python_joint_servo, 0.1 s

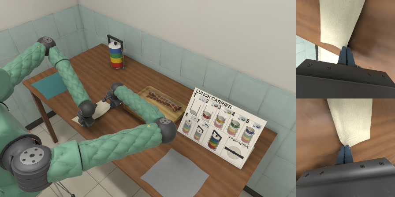R joints 80 25 -98 101 84 -57 -104, 718 112 806, 0 39 -92, 0 92 39, 2. L joints 93 30 -119 132 78 -91 103, 485 113 807, 0 40 -92, 0 -92 -40, 2. Torso joints 640. Base. Camera 13 -840 1931, 55 49 -68, 66 -75 -1
right.servo_j([1.404, 0.442, -1.714, 1.767, 1.468, -0.995, -1.824])
right.gripper.move(0.002)
left.servo_j([1.625, 0.523, -2.072, 2.300, 1.369, -1.590, 1.806])
left.gripper.move(0.002)
torso.move(0.640)
base.move(0.000, 0.000, 0.000)

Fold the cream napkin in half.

right.servo_j([1.392, 0.463, -1.708, 1.776, 1.469, -0.975, -1.842])
right.gripper.move(0.003)
left.servo_j([1.623, 0.490, -2.079, 2.285, 1.381, -1.601, 1.823])
left.gripper.move(0.004)
torso.move(0.638)
